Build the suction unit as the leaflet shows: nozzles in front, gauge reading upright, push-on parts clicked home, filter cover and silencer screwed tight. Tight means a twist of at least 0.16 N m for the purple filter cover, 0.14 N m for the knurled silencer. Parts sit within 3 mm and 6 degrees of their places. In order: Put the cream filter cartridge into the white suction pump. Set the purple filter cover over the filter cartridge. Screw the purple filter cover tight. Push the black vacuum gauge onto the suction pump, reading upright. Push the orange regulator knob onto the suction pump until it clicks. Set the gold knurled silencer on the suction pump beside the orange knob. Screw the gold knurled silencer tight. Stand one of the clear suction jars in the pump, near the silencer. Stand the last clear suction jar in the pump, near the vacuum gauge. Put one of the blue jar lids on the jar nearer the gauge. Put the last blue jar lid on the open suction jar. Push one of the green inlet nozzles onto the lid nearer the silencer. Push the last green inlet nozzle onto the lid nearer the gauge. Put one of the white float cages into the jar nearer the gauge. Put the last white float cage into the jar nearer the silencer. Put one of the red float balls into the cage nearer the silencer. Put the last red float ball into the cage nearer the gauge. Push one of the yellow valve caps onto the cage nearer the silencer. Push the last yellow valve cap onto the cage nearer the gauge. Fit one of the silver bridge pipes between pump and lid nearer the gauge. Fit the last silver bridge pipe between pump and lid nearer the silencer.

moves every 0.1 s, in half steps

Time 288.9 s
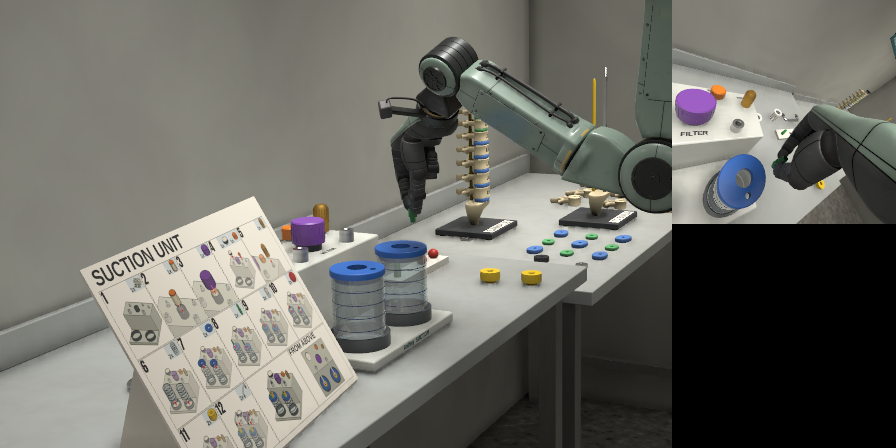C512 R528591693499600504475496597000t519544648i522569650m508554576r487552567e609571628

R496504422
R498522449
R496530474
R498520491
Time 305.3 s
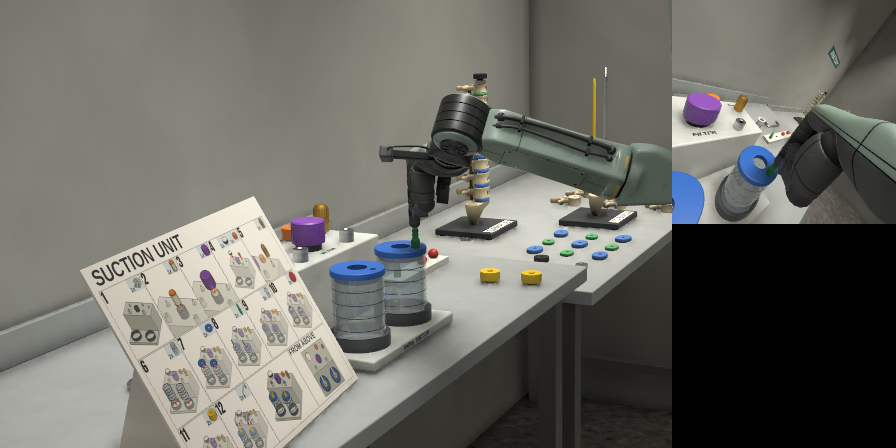C512 R529595681488594533497467594000t527553597i523556648m508552590r486548580e624570624

R500478500i500501500
R502488499
Ri500502501
hold
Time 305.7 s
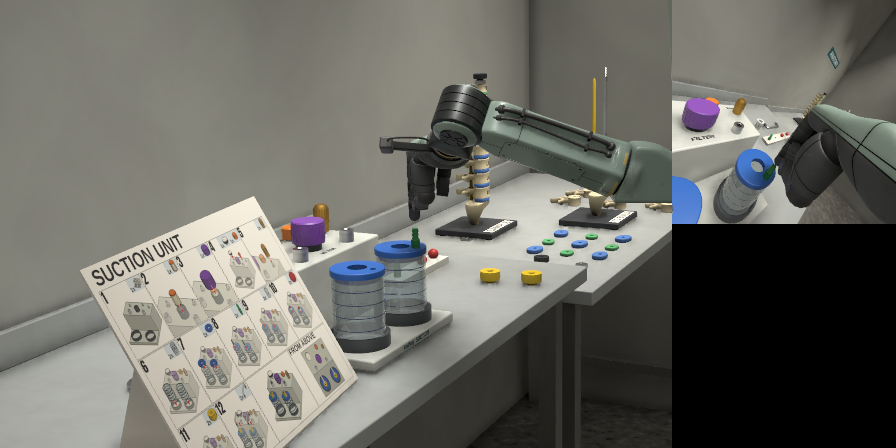C512 R529592681488594533497467594000t527553597i524557649m508552590r486548580e624570624

hold
Rt500501502i499504501
Rt499498521i497517504
Rt496478545i496541505
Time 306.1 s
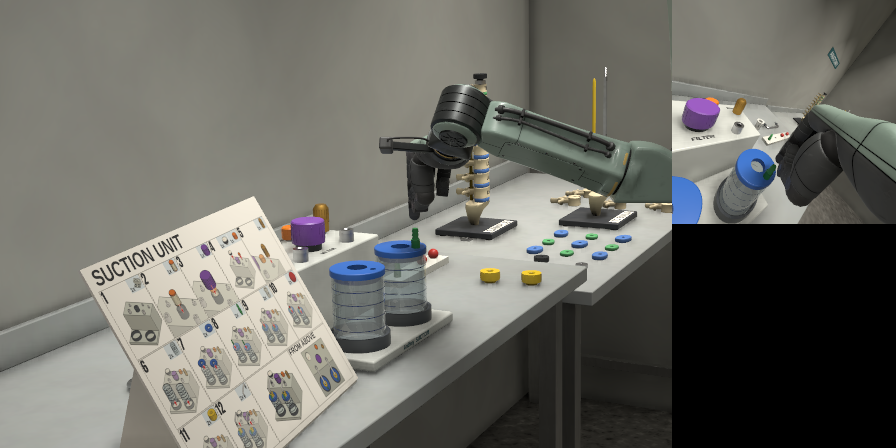C512 R529592681488594533497467594000t526553610i522568652m508552590r486548580e624570624

Rt492451548i496552501
Rt494440528i499546496
Rt497456506
Rt500480498i500516496
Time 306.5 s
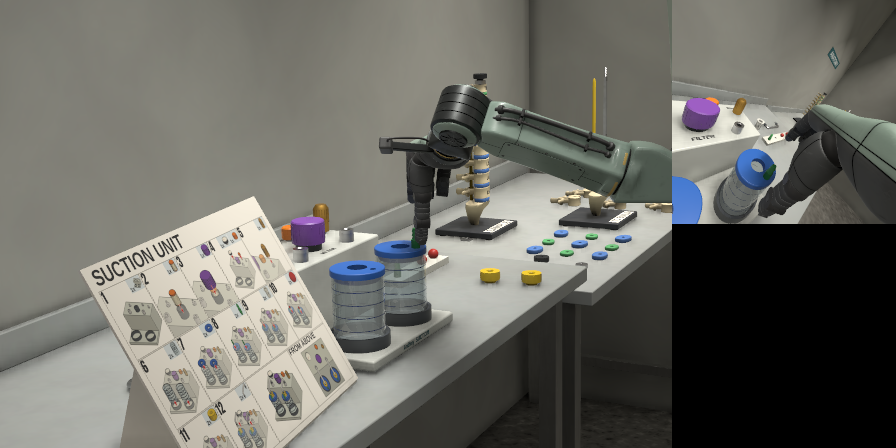C512 R529592681488594533497467594074t519492649i520617651m508552590r486548580e624570624

Rt500492498
Ri500506498
hold
R502492509499498498500t500503501i500496501
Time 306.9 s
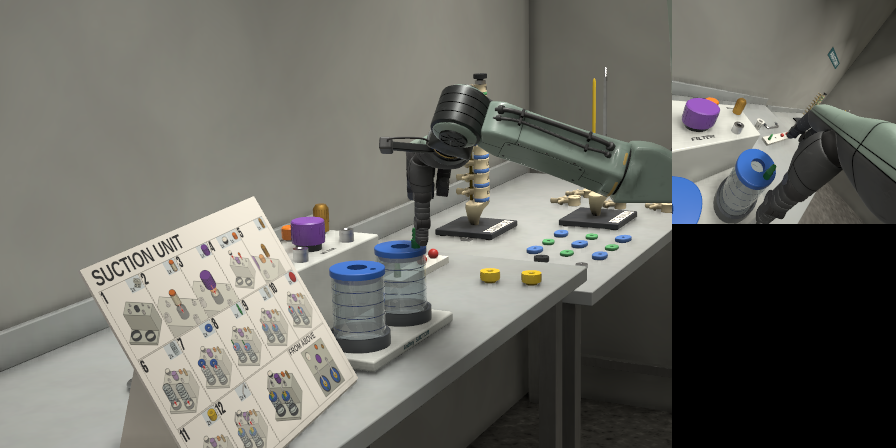C512 R529592681488594532497467594081t519487647i519622649m508552590r486548580e624570624

R507480520496494498500t500507501i500494501
R514478538494490500500t500510501i500492500
R521490558493488498500t500511500i500494499
R524498571493486495500t500510500i500496498
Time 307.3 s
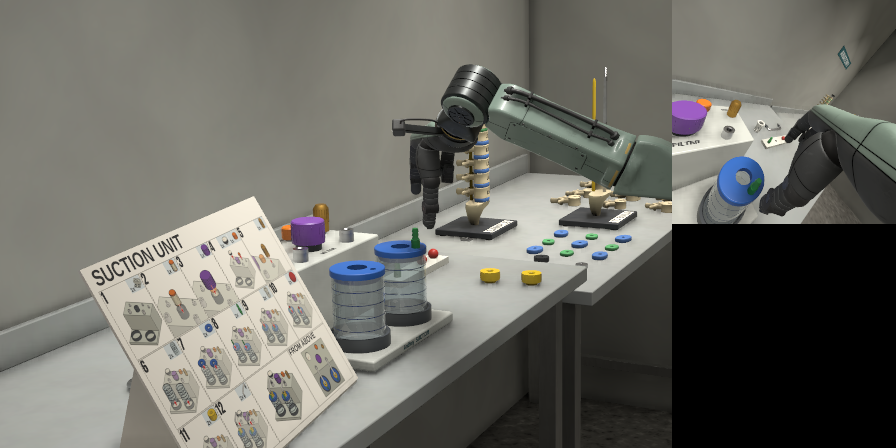C512 R532589691488596526489472595063t519499649i520610650m508552590r486548580e625570622

R521504577495486497500t500510500i500495499
R517510578495486497500t500511500i500493500
R515514579495486497500t500511500i500490500
R510516586493486495500t500511500i500489500
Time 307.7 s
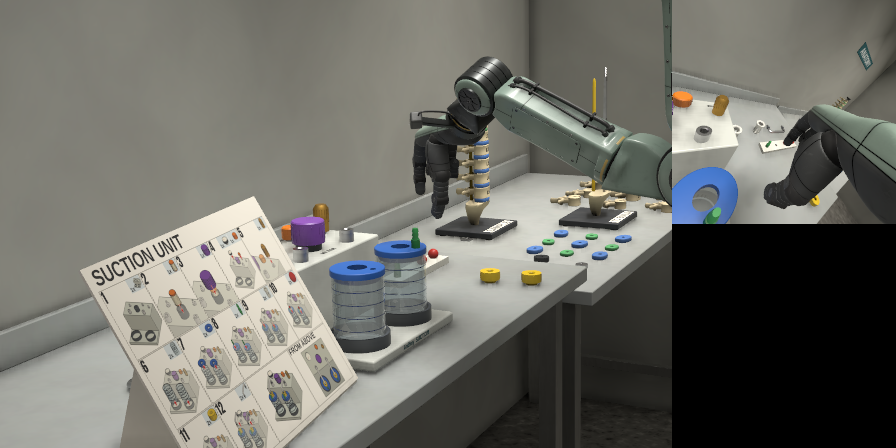C512 R536592708488597519477478595045t519512649i520601650m508552590r486548580e621570620

R506520593493484495500t500510500i500489500
R498524599493484495500t500510500i500489500
R489530601492484494500t500509500i500489500
R478534600492482494500t500509500i500489500
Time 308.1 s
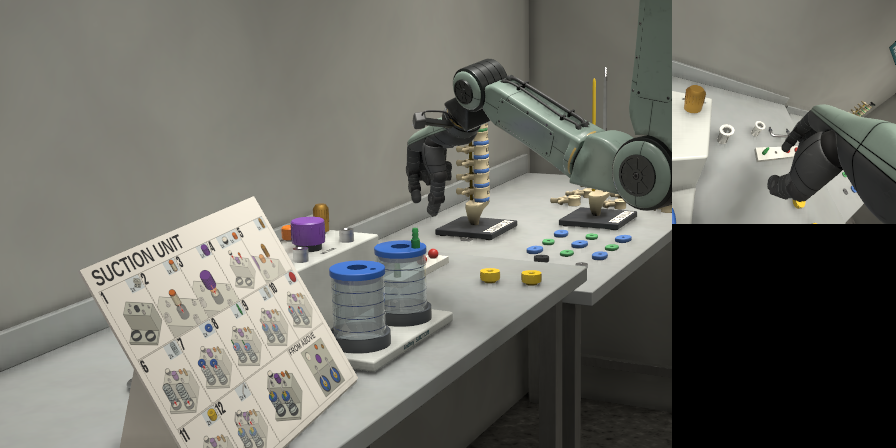C512 R535598730490599511464486592026t519524649i520587650m508552589r486548580e609570631

R471538598493482492500t500509500i501489500
R467546591493482492500t500509500i500495500
R462552582495482494500t500503500i500496500
R466562568495482494500i500499500
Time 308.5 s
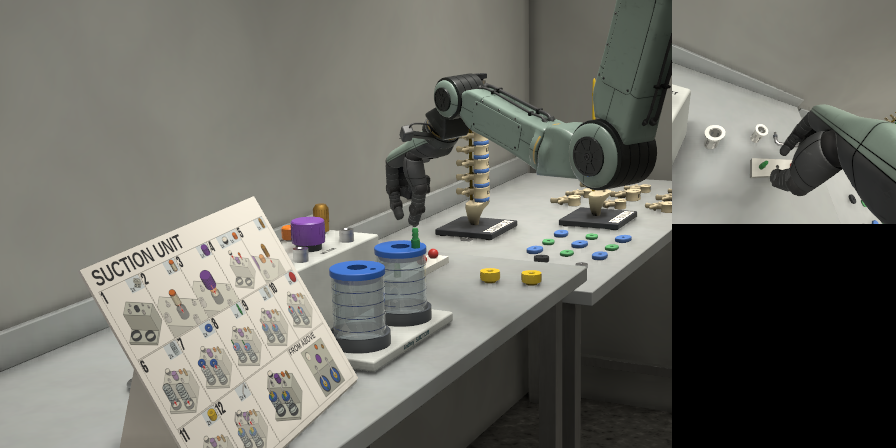C512 R528607747494600505452493588014t519533649i520579650m508552589r486548580e597567649

R473570555495482494500t501505498i501492498m500500499r500500499
R482566537495486494500t500502500i500499500m499500500
R487554519496488495500t501505499i501495499m500500499
R494536505499492496500t501512497i502489497m500500497r500500497
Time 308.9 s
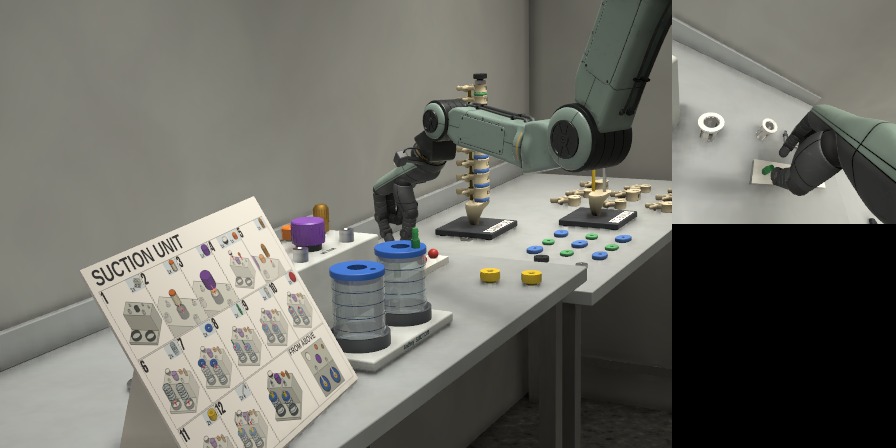C512 R524622756499600500441500581007t520537648i521574649m508552589r486548579e592562661

Rt500499500i500502500m500500501r500500501
R499502498501500502500r500500501
Rt499493502
Ri499503501
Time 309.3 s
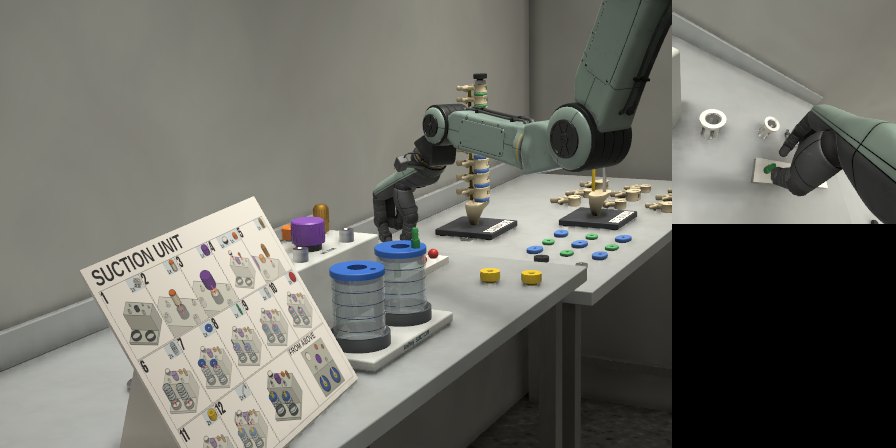C512 R524623755499600500441500581010t520536648i521576649m508552590r486548580e591562661

R498506501
R498518501
R498530501
R500538500
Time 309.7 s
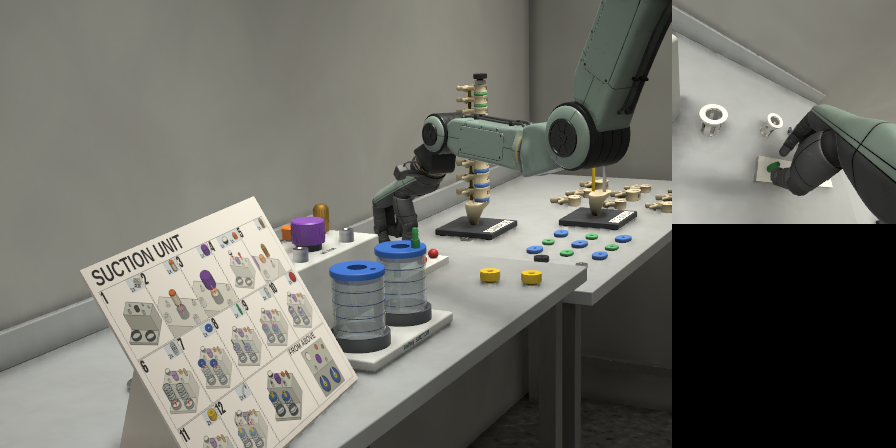C512 R524627756499600500441500581011t519535649i521578650m508552590r486548580e591561661

R500536500
R500526500
R499514498
hold
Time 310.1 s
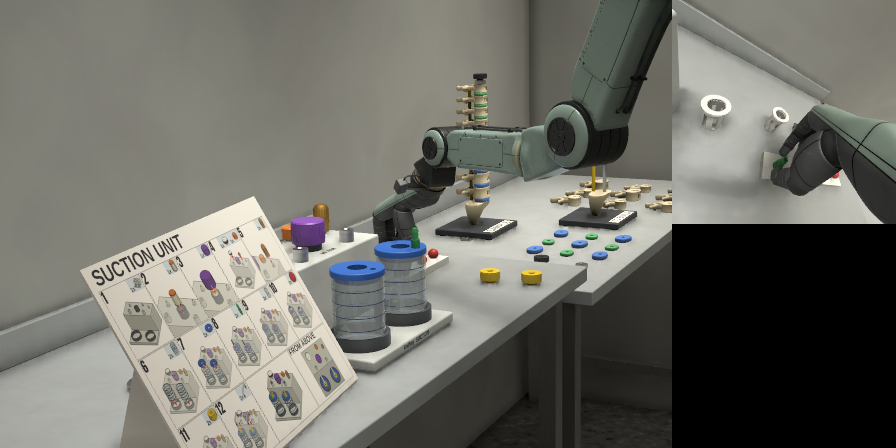C512 R524632756499600500441500581011t519535649i521578650m508552590r486548580e591561662

hold
R502500499
hold
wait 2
R502500499
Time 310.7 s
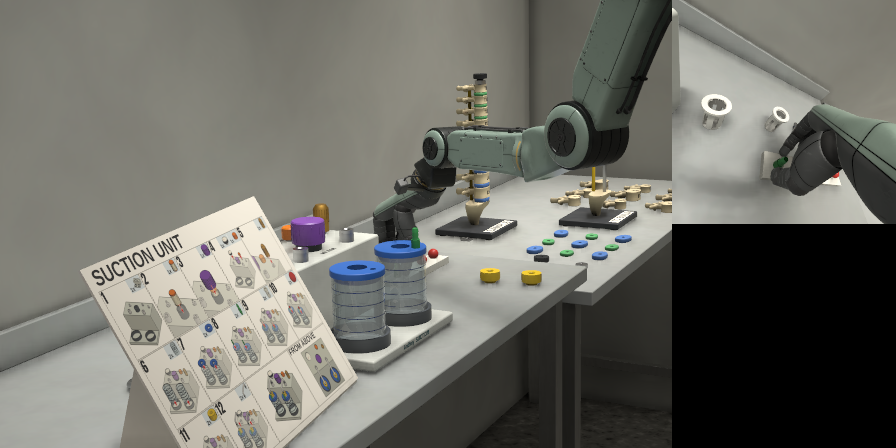C512 R524632756499600500441499581011t519535649i521578650m508552590r486548580e591561662

hold
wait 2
Rt500504500i500496500
Rt500505500i500495500
Rt500505500i501495500
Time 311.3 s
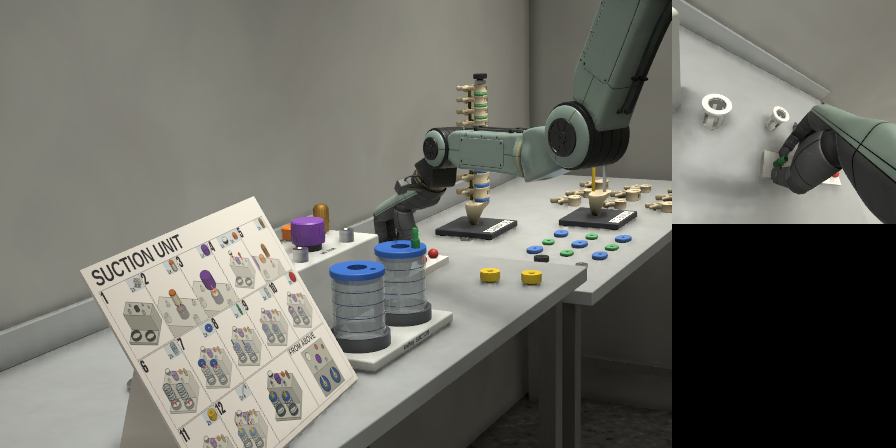C512 R524633755499600500441500581007t520538649i521575650m508552590r486548580e591561662

Rt500504500i501495500
Rt500504500i501495500
Rt500504500i500495500
Rt500500499i500499500
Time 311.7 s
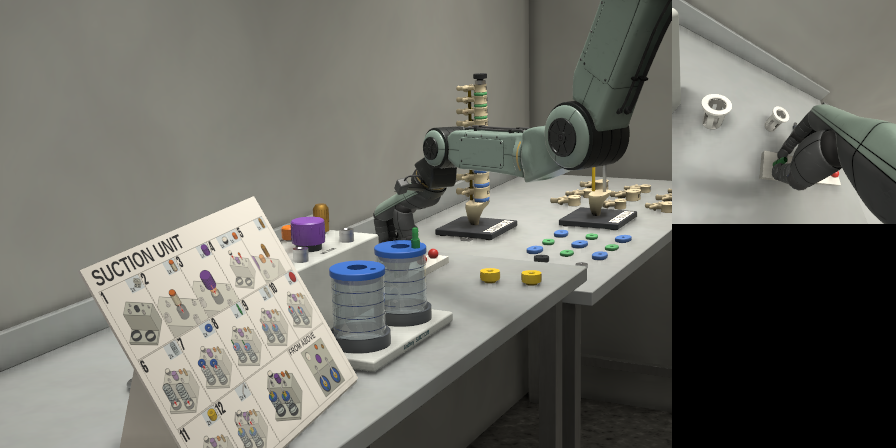C512 R524632756499600500441499581001t520542649i522570651m508552590r486548580e591561662

R500500500t500505498i501493497m500500498r500500499
Rt501511496i502488495m500499496r500500496
Rt501515496i502486495
R500486500m500500496r500500496
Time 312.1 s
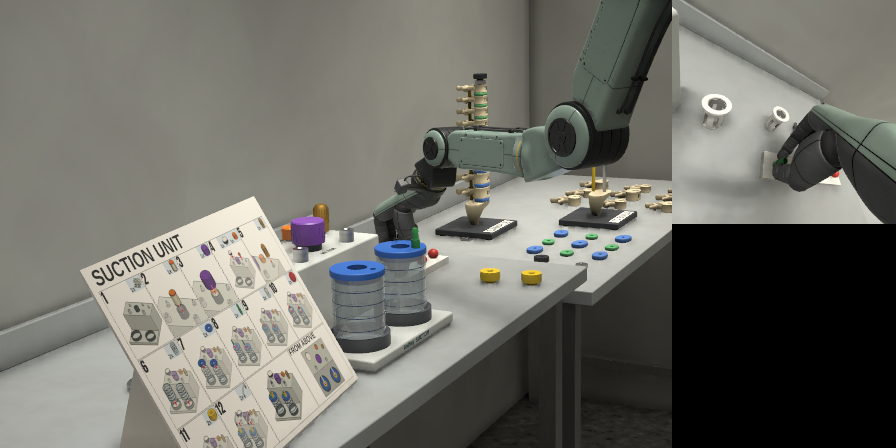C512 R524632756499600500441500581000t519542648i522568649m508552587r486548577e591561662

R500466500500498500500m500500496r500500497
R499440496i502487495m500500496r500500497
R500416487t503513496m500500496r500501497
R496404474m500500496r500501497
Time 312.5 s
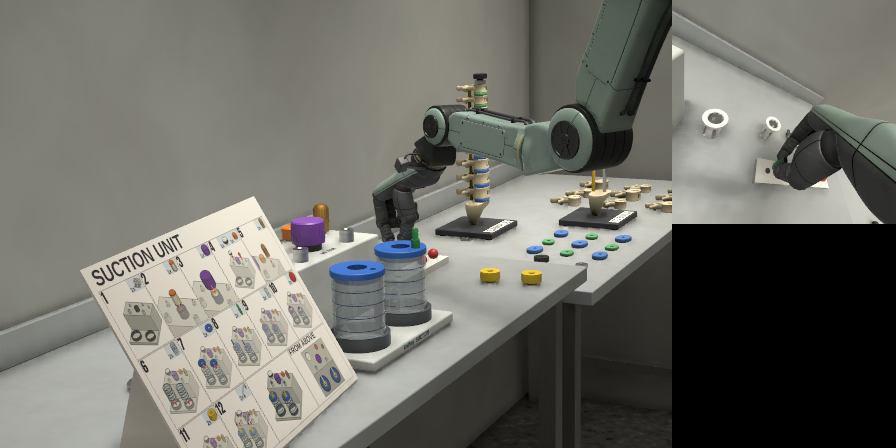C512 R524620754499600500441499580000t519543648i522567649m508552582r486549572e592562660

R495406460500498500500
R492414441t503514495i502488496m500500496r500501497
R487426424500498500500
R487444411
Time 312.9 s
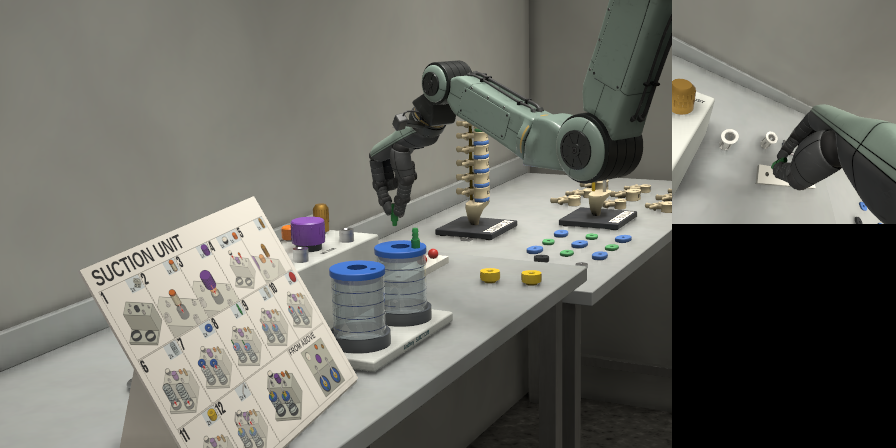C512 R522601742498600502440498580000t519544648i522568650m508552577r486550569e594565652

R486458401t502513496m500502499r500502499
R485470397500498500500
R486482394
R484490392
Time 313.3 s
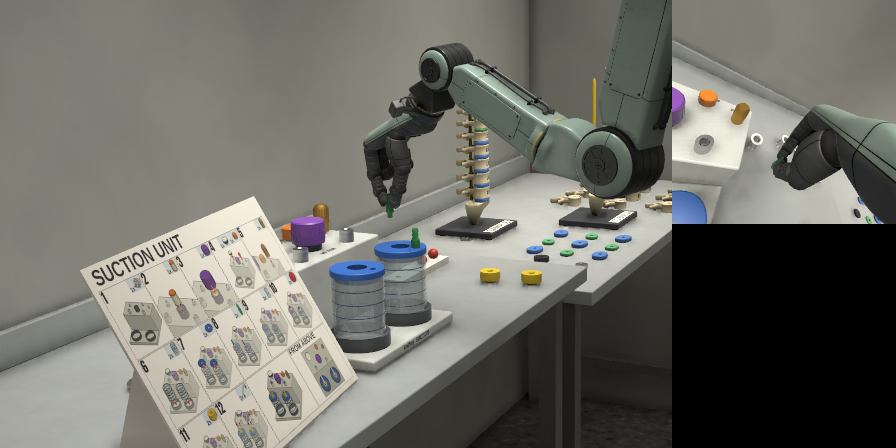C512 R520594723498600503439497579000t519544648i522568650m508554576r486552568e599569640

R484492392498498501500
R484494392
R484494390
R484494390500498500500
